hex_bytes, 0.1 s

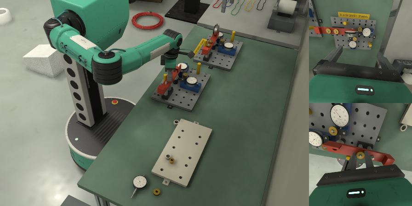R 70 907 1087, -1 100 0, -5 0 -100, 25. L 392 755 1499, 0 100 0, 53 0 85, 110. Base. Camera 1028, 0 71 71, 100 0 0

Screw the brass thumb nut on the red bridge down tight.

7FF80080080080C853E05800800800800800800000800800800
